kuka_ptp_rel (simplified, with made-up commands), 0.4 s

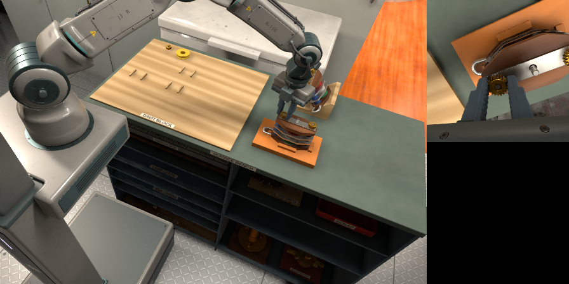R joints 40 57 -26 71 26 57 130, 430 -520 930, 0 0 -100, -33 -94 0, 22. Torso joints 586. Base. Camera -315 -535 1585, 62 20 -76, 38 -92 7

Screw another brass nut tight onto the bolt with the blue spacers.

PTP_REL {A1 -1.61, A2 0.97, A3 -3.41, A4 -0.41, A5 3.53, A6 1.37, A7 15.10}
GRIP(37.3)
